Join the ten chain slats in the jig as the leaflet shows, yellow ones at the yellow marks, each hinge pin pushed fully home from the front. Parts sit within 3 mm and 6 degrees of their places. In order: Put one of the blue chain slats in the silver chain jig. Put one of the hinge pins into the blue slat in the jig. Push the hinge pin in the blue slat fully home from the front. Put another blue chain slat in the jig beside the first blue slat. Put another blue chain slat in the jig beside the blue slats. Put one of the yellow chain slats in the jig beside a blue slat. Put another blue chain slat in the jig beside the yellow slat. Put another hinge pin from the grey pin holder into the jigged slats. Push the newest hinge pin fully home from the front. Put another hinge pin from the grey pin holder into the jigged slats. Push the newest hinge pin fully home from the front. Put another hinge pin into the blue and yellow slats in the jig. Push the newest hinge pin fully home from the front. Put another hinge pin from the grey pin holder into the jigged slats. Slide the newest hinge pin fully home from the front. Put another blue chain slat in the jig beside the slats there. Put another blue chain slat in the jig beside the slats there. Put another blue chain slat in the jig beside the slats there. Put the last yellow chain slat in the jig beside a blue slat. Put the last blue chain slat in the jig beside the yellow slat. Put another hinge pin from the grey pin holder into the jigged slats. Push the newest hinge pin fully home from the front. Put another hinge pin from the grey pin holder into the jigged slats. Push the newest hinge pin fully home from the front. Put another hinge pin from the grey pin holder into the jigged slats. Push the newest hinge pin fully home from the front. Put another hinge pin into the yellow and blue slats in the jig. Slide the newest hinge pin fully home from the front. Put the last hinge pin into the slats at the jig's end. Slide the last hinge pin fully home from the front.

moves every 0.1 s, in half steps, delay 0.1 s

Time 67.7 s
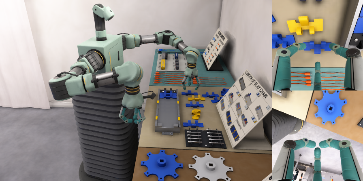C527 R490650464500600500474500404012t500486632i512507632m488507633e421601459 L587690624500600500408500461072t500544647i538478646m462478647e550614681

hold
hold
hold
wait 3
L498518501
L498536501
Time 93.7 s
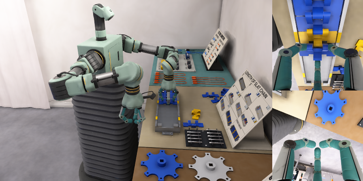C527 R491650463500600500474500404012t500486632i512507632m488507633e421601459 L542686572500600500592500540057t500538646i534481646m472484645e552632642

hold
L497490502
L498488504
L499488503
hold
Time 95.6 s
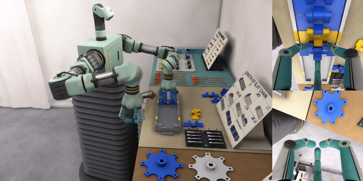C527 R490650464500600500474500404012t500486632i512507632m488507633e421601459 L541686572500600496591501542057t500538646i534481646m472484645e552633643

hold
hold
hold
L497494502
L497492502
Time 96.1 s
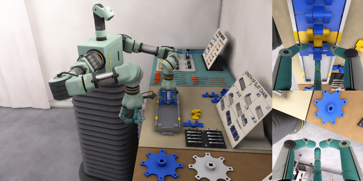C527 R490650464500600500474500404012t500486632i512507632m488507633e421601459 L542686572500600496591502542057t500538646i534481646m472484645e552634644

L498488501
hold
hold
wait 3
Lm502503500
hold
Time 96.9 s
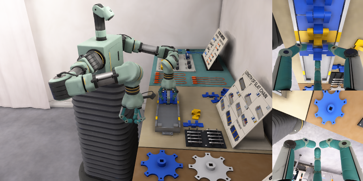C527 R490650464500600500474500404012t500486632i512507632m488507633e421601459 L542685572500600496591502542057t500538646i534481646m472484645e552633643

hold
hold
L499500503498502501500
L499502503
L499506503
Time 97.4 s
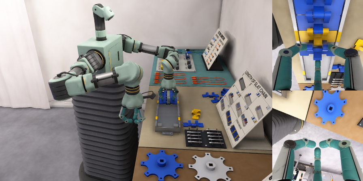C527 R490650464500600500474500404012t500486632i512507632m488507633e421601459 L542685572499600496591502541057t500538646i534481646m472485646e552633644

L499510503
L499512503
L499512503
L499510503
L498510501
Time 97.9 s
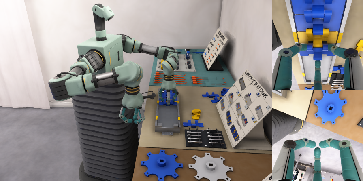C527 R490650464500600500474500404012t500486632i512507632m488507633e421601459 L542688572499600496591502541057t500538646i534481646m472485646e551635644

L497512502
L497512502
L498512504t501487496m503502499
L499508503
hold
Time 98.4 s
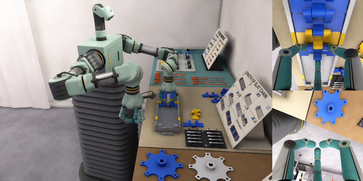C527 R490650464500600500474500404012t500486632i512507632m488507633e421601459 L542690572499600496591502541057t500538646i534481646m472484646e551637644

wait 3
Lt500494499i494507498m501501500
Lt500499500i500500501m500501500
Lt500502500i501499500m499499500
Lt500502500i502499500m497498500
Lt500503500i503499500m496498500
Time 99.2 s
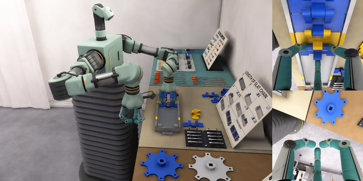C527 R490650464500600500474500404012t500486632i512507632m488507633e421601459 L542691572499600496591502541060t500540646i535480647m471484646e551637644

Lt500503500i503499500m496498500
Lt500503500i503499500
Lt500501500i503499500
Lt500499500
Li501500500
L499490503
L499472503
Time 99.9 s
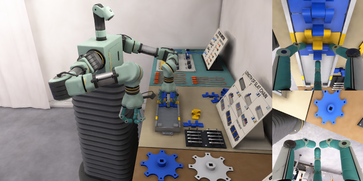C527 R490650464500600500474500404012t500486632i512507632m488507633e421601459 L542691572499600496591502541067t500543646i539479646m467482646e551637644

L501450513i499500500m497498500
L504430533t500501500m496497500
L511424568500502500500m496497500
L520430610502504499500
L528440645503506501500
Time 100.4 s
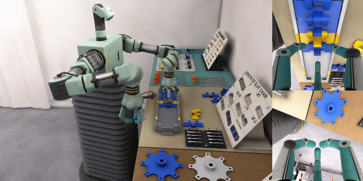C527 R490650463500600500474500404012t500486632i512507632m488507633e421601459 L543680577499600496591502540070t500543646i538479646m463479646e553629652

L529446663503508501500
L531448669503508501500
L531450669503508501500
R517506513 L531450669503508501500
R555520532500498500500 L531450669503508501500i500499500
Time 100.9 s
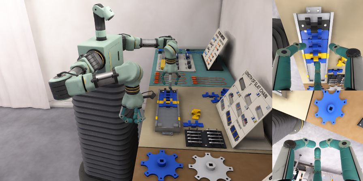C527 R490650464500600500474500404012t500486632i512507632m488507633e421601459 L550670609500600497593502536071t500543646i538479646m463479646e549620683

R595536555500494500500 L531450669
R626548571500492500500 L532450670502506499500
R642554582500492500500 L534452669503506501500
R647556586499492498500 L532450670503508501500
R648558588501492497500 L531450669504508500500
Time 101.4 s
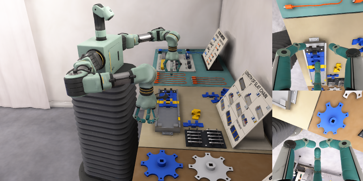C527 R511658474499600500477500403012t500486632i512507632m488507633e445599461 L557661642499600498595501531071t500543646i538478646m463479646e533611711

R647558586501492497500 L529450670503508498500
R648558585501492497500 L528450664503508498500
R648558585 L527454659
R648560585499492498500 L522462627503506501500
R650560584499492498500 L512476582
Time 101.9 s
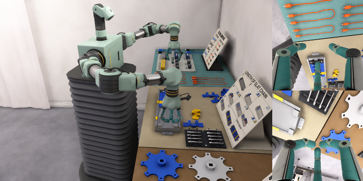C527 R540669490499600500482500402012t500486632i512507632m488507633e476603472 L564651674500600500596500527071t500544646i538478646m463479646e516607726

R641564580501492497500
R628572571501494497500
R596582554
R558592533499496498500
R524586513
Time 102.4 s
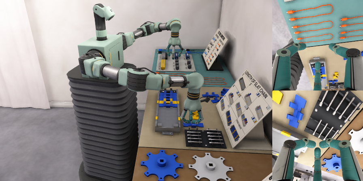C527 R566684505499600500486500401012t500486632i512507632m488507633e499613492 L565650681499600500597501525071t500544646i538478646m463479646e514607728

R506570501
R499546498
hold
hold
hold
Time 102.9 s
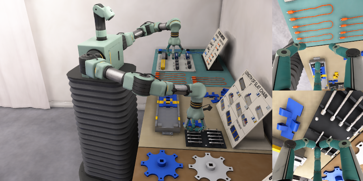C527 R568696506499600500487500401012t500486632i512507632m488507633e501620494 L565650681500600500597500525071t500544646i538478646m463479646e514607728

R497498499
hold
R496498498
hold
R495498496 L498496497
R495498496 L497496495
R495498496
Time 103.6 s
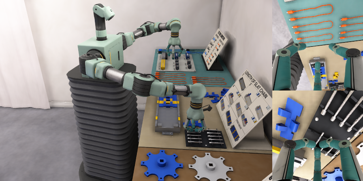C527 R568696506500600500487500401012t500486632i512507632m488507633e501620494 L565650681500600500597500525071t500544646i538478646m463479646e515607728

L497496495
hold
hold
hold
L497496499
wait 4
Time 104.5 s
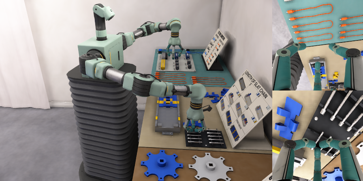C527 R568696505500600500487500401012t500486632i512507632m488507633e500620494 L565649681500600500597500525071t500544646i538478646m463479646e515607727

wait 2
R496500500
R496504500
R496508500
R497510499
R497512499
R497512499
R497512499
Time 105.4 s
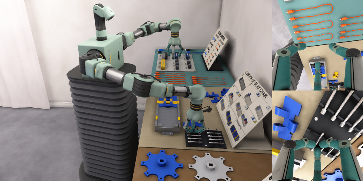C527 R568698505500600500488500401012t500486632i512507632m488507633e501621494 L565649681500600500597500525071t500544646i538478646m463479646e515607727

R497512499
R494510499
hold
hold
R497502499
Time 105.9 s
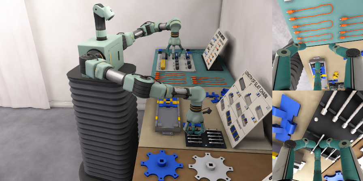C527 R568700505500600500488500401011t500486632i512507632m489507632e501622495 L565649681500600500597500525071t500544646i538478646m463479646e515607727

Rm498501501
hold
hold
Rt500504500i497498500m502499501
Rt500505500i496497500m503498501
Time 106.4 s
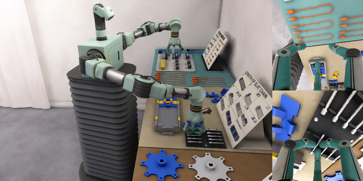C527 R568700505500600500487500401010t500487632i511507632m489507631e501623495 L565649681500600500597500525071t500544646i538478646m463479646e515607727

Rt500505500
Rt500499500i496497500m503497501
Ri495497499m504497500
Ri495496499m504496500
Rt500501500i498498499m502498500
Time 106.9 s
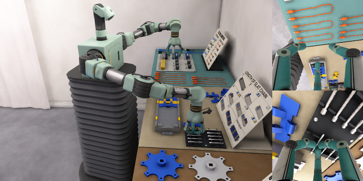C527 R568700505500600500487499401004t500487633i507505633m493505633e501623495 L565649681500600500597500525071t500544646i538478646m463479646e515607727

Rt500503498i497498497m502498497
R496498500t500505498i495497496m504497496
R496484500i495497496
R496460500t500504498i495496496
R495426503
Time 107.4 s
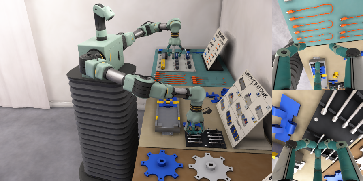C527 R568699505500600500488500401003t500488633i506505633m493505633e501621495 L565650681499600500597500525071t500544646i538478646m463479646e515607727

R488402515
R473408556
R454432601
R438462639
R431482660
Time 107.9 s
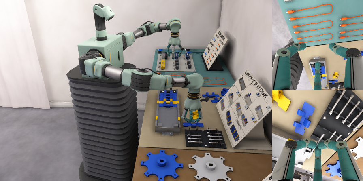C527 R563684518500600499488499401003t500488633i506505633m493505633e499612492 L565649681500600500597500525071t500544646i538478646m463479646e515607727

R428492669
R426496670
R424496671
R424498671
R424498671e547518581
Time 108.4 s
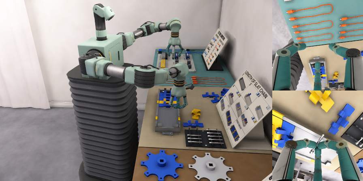C527 R549683555500600499488499401003t500488633i506505633m493505633e505611499 L565649681499600500597500525071t500544646i538478646m463479646e515607727

R424498671502500499500e550526593
R427496672e550522605
R426498670e549522618
R426496670
R428500666
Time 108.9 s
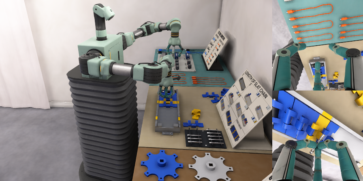C527 R537683586500600499487500401003t500488633i506505633m493505633e515615520 L565650681499600500597500525071t500544646i538478646m463479646e515607727

R438522639
R452544605
R469554561
R485548528
R494532509
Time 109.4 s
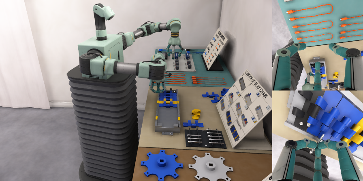C527 R528691606500600499487499401003t500488633i506505633m493505633e518622537 L565649681500600500597500525071t500544646i538478646m463479646e515607727

hold
hold
hold
hold
hold
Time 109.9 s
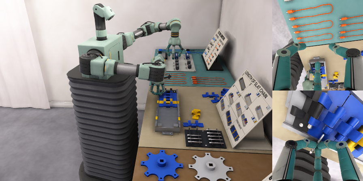C527 R528693607500600500488500401003t500488633i506505633m493505633e518623538 L565649681500600500597500525071t500544646i538478646m463479646e515607727

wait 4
R502498496
R504498495
R507498496
R505498497
R503498498
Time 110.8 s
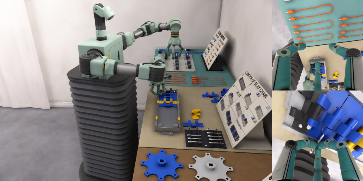C527 R529693606500600500487500401003t500488633i506505633m493505633e518623537 L565649681500600500597500525071t500544646i538478646m463479646e515607727

R503498498
R503496498
R503496498
R506496499
R509498499
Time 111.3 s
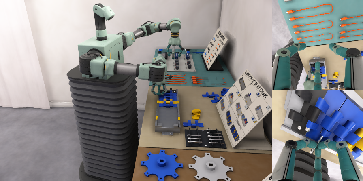C527 R530693606500600500488500401003t500488633i506505633m493505633e518623537 L565649681500600500597500525071t500544646i538478646m463479646e515607727

R511498498
R512498497
R512498497
R512498497
R511498498
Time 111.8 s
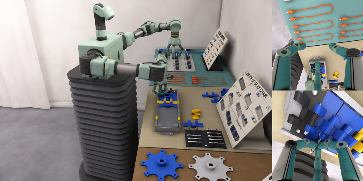C527 R533693606500600500488500401003t500488633i506505633m493505633e518623538 L565649681500600500597500525071t500544646i538478646m463479646e515607727

R508498498
hold
hold
hold
hold
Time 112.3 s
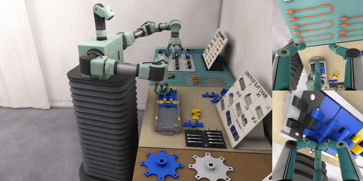C527 R535693605500600500488500401003t500488633i506505633m493505633e518622538 L565649681500600500597500525071t500544646i538478646m463479646e515607727

R497498499t500503498i497497496m503497497
R494498499t500498499i503500498m497500498
R491498501t500492500i510504499m491504499
R488498500t500491500i512505500m489505500
R488496500t500493501i510505501m491505501
R488494500
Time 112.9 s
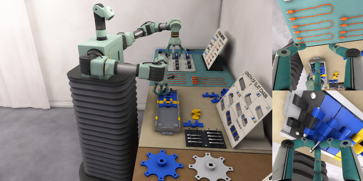C527 R534693606500600500488500401022t500480632i516509632m484509632e518623538 L565649681500600500597500525071t500544646i538478646m463479646e515607727

R490488499i505502501
R493484500i504502501
R494486499i502501501
Ri499500500
Ri498499500
